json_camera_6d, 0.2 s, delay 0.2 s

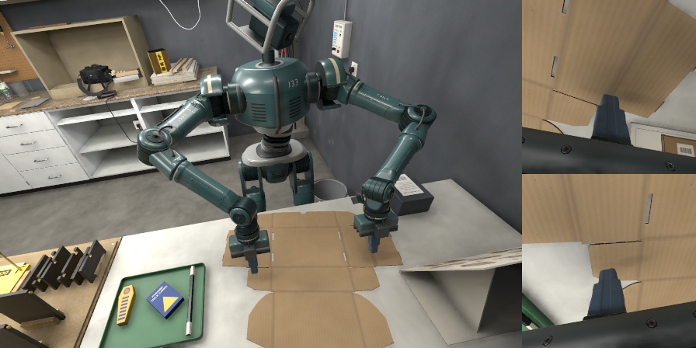R -21 286 725, 12 90 42, 99 -15 3, 0. L 348 229 744, 14 89 43, 99 -17 3, 0. Base. Camera 711, -10 -79 -61
{"right": {"position": [-0.021, 0.286, 0.725], "rotation": [-0.093, -0.413, 0.906, 0.988, -0.149, 0.033], "gripper": 0.000}, "left": {"position": [0.348, 0.229, 0.744], "rotation": [-0.102, -0.421, 0.901, 0.985, -0.167, 0.033], "gripper": 0.000}, "base": [0.000, 0.000, 0.000]}

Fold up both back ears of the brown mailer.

{"right": {"position": [-0.033, 0.289, 0.705], "rotation": [-0.092, -0.413, 0.906, 0.988, -0.149, 0.032], "gripper": 0.000}, "left": {"position": [0.363, 0.227, 0.724], "rotation": [-0.102, -0.421, 0.901, 0.985, -0.168, 0.033], "gripper": 0.000}, "base": [0.000, 0.000, 0.000]}
